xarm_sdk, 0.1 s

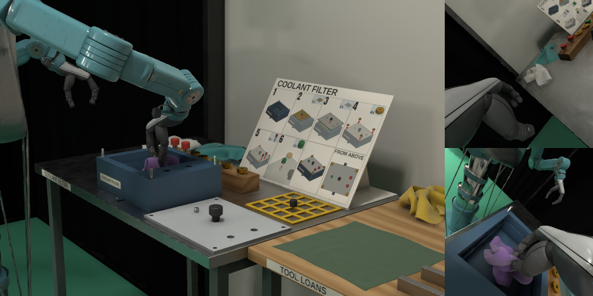R 400 -318 92, 0 0 -100, 1 100 0, 0, tips 14 41 123, 22 55 124, 4 57 125. L 437 199 167, 8 -2 -100, -98 18 -9, 51, tips 15 -14 125, 21 -80 125, 4 -81 125. Base. Camera -447 -1663 511, 60 76 -24, 79 -62 0
right.set_servo_cartesian([399.7, -318.3, 92.0, -179.9, 0.2, 179.5])
right.set_gripper_position(1)
right.move_thumb(13.9, 41.1, 122.5)
right.move_index(21.7, 55.2, 124.2)
right.move_middle(4.2, 57.3, 124.7)
left.set_servo_cartesian([437.4, 199.3, 167.2, -175.0, -0.2, -100.5])
left.set_gripper_position(456)
left.move_thumb(15.2, -13.7, 124.6)
left.move_index(21.1, -79.8, 125.4)
left.move_middle(4.1, -80.6, 125.2)
base.move(0.0, 0.0, 0.0)

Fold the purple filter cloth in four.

right.set_servo_cartesian([399.0, -319.0, 109.0, -180.0, 0.1, 179.5])
right.set_gripper_position(0)
right.move_thumb(16.9, 53.3, 118.1)
right.move_index(20.7, 46.5, 121.0)
right.move_middle(4.5, 53.1, 122.9)
left.set_servo_cartesian([437.5, 199.3, 167.2, -175.0, -0.2, -100.5])
left.set_gripper_position(458)
left.move_thumb(15.3, -13.3, 124.6)
left.move_index(21.1, -80.0, 125.4)
left.move_middle(4.0, -80.8, 125.1)
base.move(0.0, -0.1, 0.0)
